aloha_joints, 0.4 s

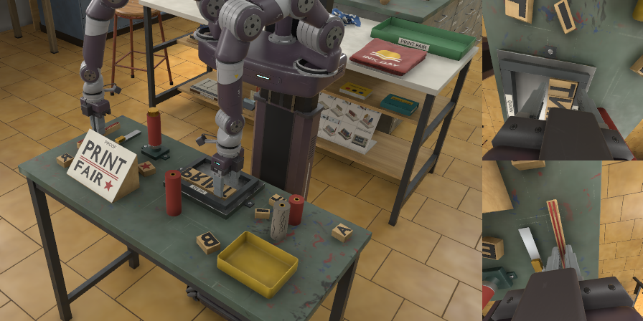R joints 42 63 28 76 1 14 -44, 355 -458 43, 0 1 -100, 1 -100 -1, 13. L joints -19 47 44 92 -4 -4 112, 343 91 61, 1 -1 -100, 100 -1 1, 63. Torso joints 842. Base. Camera 1273 763 937, -69 -46 -56, -59 81 5
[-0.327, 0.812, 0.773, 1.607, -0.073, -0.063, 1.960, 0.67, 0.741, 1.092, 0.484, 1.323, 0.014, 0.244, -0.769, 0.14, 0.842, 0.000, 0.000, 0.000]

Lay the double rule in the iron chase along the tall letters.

[-0.292, 0.700, 0.861, 1.682, -0.026, -0.206, 1.472, 0.67, 0.706, 0.807, 0.512, 1.546, -0.004, 0.279, -0.695, 0.00, 0.842, 0.000, 0.000, 0.000]
